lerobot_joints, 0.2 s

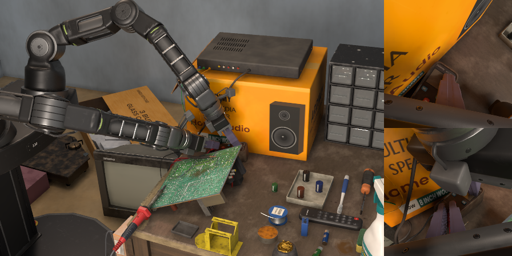R joints 2 84 34 69 8 7 89, 646 238 778, 34 77 -54, 93 -34 11, 9. L joints 16 60 21 74 99 -44 81, 722 259 776, 41 22 -88, 55 -83 5, 0. Torso joints 532. Camera 1281 -1201 1785, -38 77 -51, 91 41 -6
{"right_j1.pos": 2.5, "right_j2.pos": 84.2, "right_j3.pos": 33.8, "right_j4.pos": 69.1, "right_j5.pos": 8.4, "right_j6.pos": 7.2, "right_j7.pos": 89.2, "right_grip.pos": 8, "left_j1.pos": 16.1, "left_j2.pos": 60.2, "left_j3.pos": 21.5, "left_j4.pos": 74.2, "left_j5.pos": 98.7, "left_j6.pos": -44.0, "left_j7.pos": 81.1, "left_grip.pos": 0, "t1.pos": 532.0}

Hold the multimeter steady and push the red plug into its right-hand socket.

{"right_j1.pos": 2.7, "right_j2.pos": 84.8, "right_j3.pos": 33.9, "right_j4.pos": 68.5, "right_j5.pos": 8.3, "right_j6.pos": 7.2, "right_j7.pos": 88.9, "right_grip.pos": 0, "left_j1.pos": 16.2, "left_j2.pos": 60.9, "left_j3.pos": 21.3, "left_j4.pos": 73.8, "left_j5.pos": 98.6, "left_j6.pos": -43.7, "left_j7.pos": 81.1, "left_grip.pos": 0, "t1.pos": 531.6}
